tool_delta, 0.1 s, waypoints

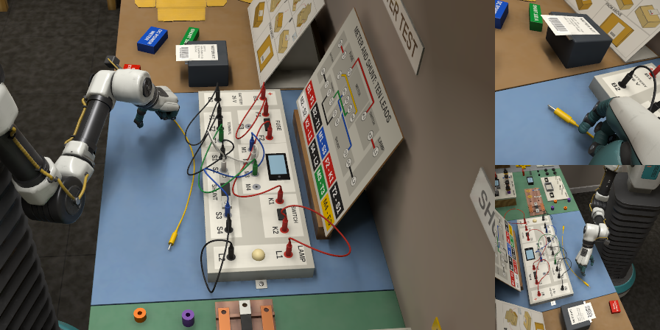R -201 1090 1296, -22 96 17, 71 3 70, 45, tips 15 5 122, 15 86 121, 6 44 75, -10 40 67, -22 39 59. Base. Camera 1131, 2 69 72, 100 -3 0

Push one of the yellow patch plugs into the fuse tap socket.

R501510502497505503486t500511485i501489486m499500500r500501501l501500499 B500501500
